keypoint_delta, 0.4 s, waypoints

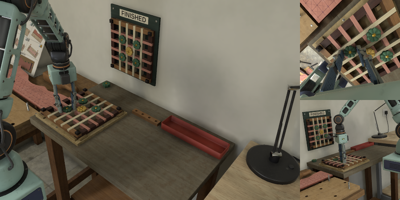R -308 673 962, 0 100 0, 88 0 48, 44. Base. Camera 725, 3 55 84, 100 -5 0

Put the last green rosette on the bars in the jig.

R503479506495501501505500502 B500500500
